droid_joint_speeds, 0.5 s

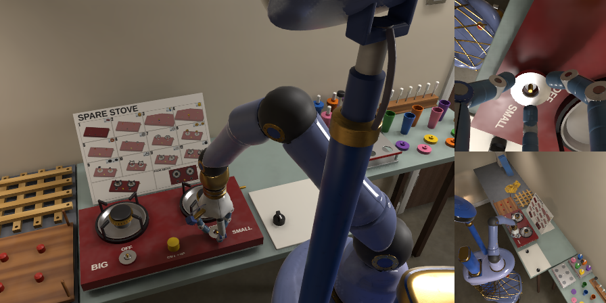R joints -80 33 -27 117 26 36 16, 276 344 82, -1 -1 -100, 94 33 -1, 40, tips 0 -27 146, 24 14 146, -25 15 146. Torso joints 574. Base. Camera -447 292 948, 78 2 -63, 2 -100 -1

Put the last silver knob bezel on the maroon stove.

[0.04, 0.05, 0.04, 0.00, 0.03, -0.05, -0.03, 0.82, 0.000, 0.000, 0.000, 0.000, 0.000, 0.000, 0.000, 0.000, 0.000, 0.000, 0.000, 0.000, 0.000]
